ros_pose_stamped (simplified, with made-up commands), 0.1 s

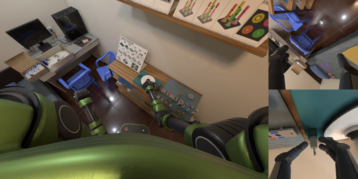R 601 -215 89, 59 -32 -74, 53 84 6, 29, tips 0 -23 145, 12 22 147, -12 22 147. L 327 462 215, 42 39 -82, -90 5 -44, 126, tips 0 75 145, 12 -74 147, -12 -74 147. Base. Camera 95 6 981, 44 4 -90, 8 -100 0
right_pose: {position: {x: 0.6012, y: -0.2149, z: 0.0889}, orientation: {x: 0.269, y: 0.892, z: -0.075, w: 0.356}}
right_gripper: {position: 0.0286}
right_thumb: {thumb_x: 0.0000, thumb_y: -0.0233, thumb_z: 0.1450}
right_index: {index_x: 0.0115, index_y: 0.0224, index_z: 0.1469}
right_middle: {middle_x: -0.0115, middle_y: 0.0225, middle_z: 0.1466}
left_pose: {position: {x: 0.3267, y: 0.4618, z: 0.2148}, orientation: {x: -0.689, y: 0.660, z: -0.019, w: 0.299}}
left_gripper: {position: 0.1261}
left_thumb: {thumb_x: 0.0000, thumb_y: 0.0752, thumb_z: 0.1454}
left_index: {index_x: 0.0115, index_y: -0.0740, index_z: 0.1466}
left_middle: {middle_x: -0.0115, middle_y: -0.0740, middle_z: 0.1466}
base: {forward: 0.0000, left: 0.0000, turn_left: 0.000}

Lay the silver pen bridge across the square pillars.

right_pose: {position: {x: 0.5971, y: -0.2130, z: 0.0937}, orientation: {x: 0.269, y: 0.892, z: -0.075, w: 0.356}}
right_gripper: {position: 0.0288}
right_thumb: {thumb_x: 0.0000, thumb_y: -0.0229, thumb_z: 0.1450}
right_index: {index_x: 0.0115, index_y: 0.0225, index_z: 0.1469}
right_middle: {middle_x: -0.0115, middle_y: 0.0226, middle_z: 0.1465}
left_pose: {position: {x: 0.3264, y: 0.4617, z: 0.2149}, orientation: {x: -0.689, y: 0.661, z: -0.019, w: 0.299}}
left_index: {index_x: 0.0115, index_y: -0.0741, index_z: 0.1465}
left_middle: {middle_x: -0.0115, middle_y: -0.0741, middle_z: 0.1465}
base: {forward: 0.0001, left: 0.0000, turn_left: 0.000}
